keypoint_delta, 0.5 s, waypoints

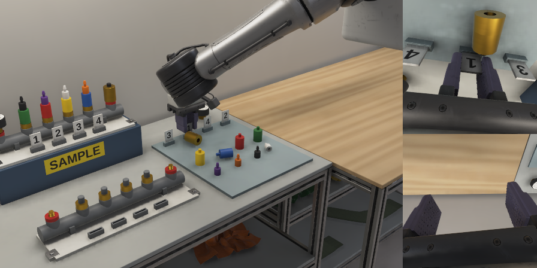R 311 371 1536, 0 100 0, -66 0 -75, 94. L -48 622 1323, 0 100 0, -78 0 -63, 25. Base. Camera 1428, 0 44 90, 100 1 0

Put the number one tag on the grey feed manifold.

R500500500 L478435447519499516481499485 B500500500
